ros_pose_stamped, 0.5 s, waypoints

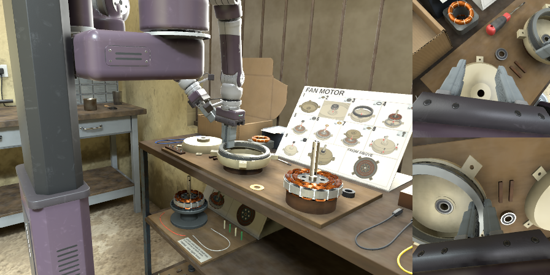R 417 68 81, 1 6 -100, -8 99 6, 14. L 491 246 139, 39 -51 -76, -79 -61 1, 53. Base. Camera -242 -705 352, 57 78 -24, 81 -59 1
right_pose: {position: {x: 0.4173, y: 0.0684, z: 0.0814}, orientation: {x: -0.041, y: 0.999, z: 0.029, w: 0.006}}
right_gripper: {position: 0.0136}
left_pose: {position: {x: 0.4908, y: 0.2461, z: 0.1393}, orientation: {x: 0.843, y: -0.414, z: 0.307, w: 0.154}}
left_gripper: {position: 0.0535}
base: {forward: 0.0000, left: 0.0000, turn_left: 0.000}

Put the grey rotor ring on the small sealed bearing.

right_pose: {position: {x: 0.4176, y: 0.0680, z: 0.0792}, orientation: {x: -0.041, y: 0.999, z: 0.020, w: 0.009}}
right_gripper: {position: 0.0004}
left_pose: {position: {x: 0.4906, y: 0.2457, z: 0.1395}, orientation: {x: 0.843, y: -0.414, z: 0.307, w: 0.154}}
base: {forward: 0.0001, left: 0.0001, turn_left: 0.000}
